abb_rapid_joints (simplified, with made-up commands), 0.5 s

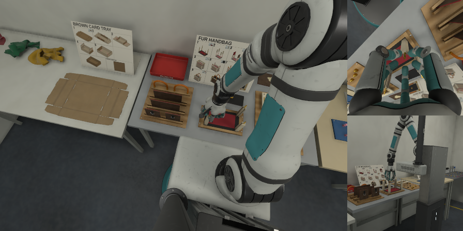R joints -15 23 140 1 16 14, 380 89 162, 1 1 -100, 100 0 1, 34, tips 0 -25 146, 24 -8 146, 15 21 147, -15 21 146, -24 -8 146. Torso joints 874. Base. Camera -2 202 938, 38 9 -92, 24 -97 0
MoveAbsJ [-15.1,23.5,140.2,1.3,15.7,13.8], v10, fine, tool0;
g_MoveTo 34.3;
Set_thumb [0.0,-24.8,146.4];
Set_index [24.2,-8.1,146.3];
Set_middle [14.6,20.5,146.6];
Set_ring [-14.9,20.6,146.4];
Set_little [-24.3,-7.9,146.0];
Set_torso [873.8];
Set_base [0.0,0.0,0.0];

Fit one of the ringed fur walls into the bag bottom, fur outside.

MoveAbsJ [-25.9,21.0,138.7,0.3,19.7,24.6], v150, fine, tool0;
g_MoveTo 44.2;
Set_thumb [0.0,-29.9,146.4];
Set_index [28.2,-9.1,146.3];
Set_middle [17.7,24.5,146.6];
Set_ring [-17.9,24.6,146.4];
Set_little [-28.2,-8.9,146.0];
